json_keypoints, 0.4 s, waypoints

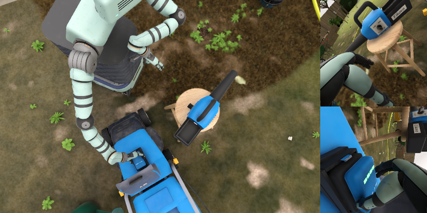R 541 -605 371, 48 -36 -80, 60 80 0, 67, tips 14 1 105, 19 80 105, 4 80 105. L 417 -37 595, 0 0 -100, -100 0 0, 81, tips 13 10 103, 18 -89 104, 3 -89 105. Camera 641 -420 1680, -8 16 -98, 92 40 -1
{"right": {"points": [483.1, -562.3, 466.6, 514.8, -640.1, 370.5, 566.9, -570.8, 370.8], "thumb": [14.1, 0.6, 104.6], "index": [19.1, 79.8, 105.4], "middle": [4.1, 80.0, 105.5]}, "left": {"points": [417.8, -37.6, 715.5, 367.0, -37.2, 595.7, 467.6, -37.3, 595.3], "thumb": [12.7, 10.3, 103.3], "index": [17.8, -89.0, 104.3], "middle": [3.4, -89.5, 105.3]}}

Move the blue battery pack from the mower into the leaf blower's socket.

{"right": {"points": [482.8, -562.2, 467.1, 510.4, -645.1, 370.7, 570.9, -564.7, 371.4], "thumb": [13.4, -9.5, 103.7], "index": [18.1, 89.5, 104.4], "middle": [3.0, 89.0, 105.5]}, "left": {"points": [418.0, -37.4, 715.1, 367.7, -37.3, 595.1, 468.3, -37.3, 595.1]}}
